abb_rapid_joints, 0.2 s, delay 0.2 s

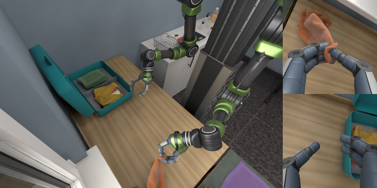R joints 9 -25 128 41 -83 48, 438 -188 223, 70 0 -71, 25 -94 24, 39, tips 0 -29 145, 12 28 146, -12 28 146. L joints 13 -1 109 52 -75 86, 579 221 238, 55 -6 -84, 26 -94 24, 0, tips 0 7 141, 12 -8 144, -12 -9 144. Torso joints 752. Base. Camera 805 310 942, -41 -49 -77, -79 61 3
T_ROB_R: MoveAbsJ [8.9,-24.7,127.8,41.5,-83.2,47.9], vmax, fine, tool0;
T_ROB_R: g_MoveTo 39.4;
T_ROB_R: Set_thumb [0.0,-28.6,145.3];
T_ROB_R: Set_index [11.5,27.8,146.3];
T_ROB_R: Set_middle [-11.5,27.9,146.4];
T_ROB_L: MoveAbsJ [12.5,-1.4,109.3,51.9,-75.0,86.2], vmax, fine, tool0;
T_ROB_L: g_MoveTo 0.0;
T_ROB_L: Set_thumb [0.0,6.9,140.8];
T_ROB_L: Set_index [11.5,-8.2,144.0];
T_ROB_L: Set_middle [-11.5,-8.7,143.7];
Set_torso [752.5];
Set_base [0.0,0.0,0.0];

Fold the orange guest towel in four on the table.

T_ROB_R: MoveAbsJ [8.9,-24.6,127.8,41.5,-83.3,48.0], vmax, fine, tool0;
T_ROB_R: g_MoveTo 39.9;
T_ROB_R: Set_thumb [0.0,-28.9,145.3];
T_ROB_R: Set_index [11.5,28.1,146.4];
T_ROB_R: Set_middle [-11.5,28.2,146.5];
T_ROB_L: MoveAbsJ [12.3,-1.9,111.5,53.1,-77.0,83.6], vmax, fine, tool0;
T_ROB_L: Set_thumb [0.0,-15.0,127.2];
T_ROB_L: Set_index [11.5,10.5,134.4];
T_ROB_L: Set_middle [-11.5,9.6,134.7];
Set_base [0.0,-0.1,0.0];
